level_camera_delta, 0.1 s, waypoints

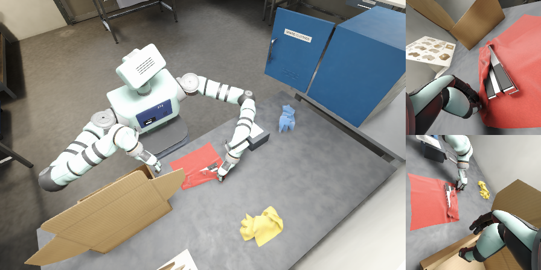R -270 742 414, -15 99 8, 86 17 -47, 40, tips 12 13 105, 18 65 106, 3 65 105. L 29 913 437, -1 100 -1, 64 1 77, 0, tips 13 -34 103, 18 -46 104, 3 -46 104. Base. Camera 925, -6 79 61, 100 7 0

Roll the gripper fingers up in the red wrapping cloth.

R500500500500500500501t500500500i500500500m500500500 L502486503500501500500t500498499i500502499m500500500 B500500500
